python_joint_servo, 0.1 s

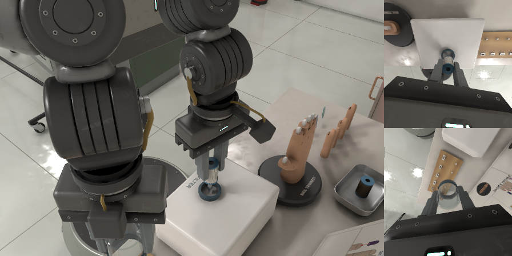R joints 129 29 -132 98 -65 30 -163, 544 -292 970, 0 0 -100, 69 72 -1, 46. L joints 115 -16 -111 76 -68 30 -2, 494 -92 918, 0 0 -100, -9 -100 0, 25. Torso joints 630. Camera 782 -390 1375, -56 50 -66, 67 74 -1
right.servo_j([2.257, 0.514, -2.304, 1.719, -1.140, 0.530, -2.852])
right.gripper.move(0.046)
left.servo_j([2.003, -0.278, -1.941, 1.325, -1.188, 0.523, -0.032])
left.gripper.move(0.025)
torso.move(0.630)

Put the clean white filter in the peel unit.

right.gripper.move(0.036)
left.servo_j([1.992, -0.276, -1.943, 1.334, -1.182, 0.508, -0.025])
left.gripper.move(0.016)
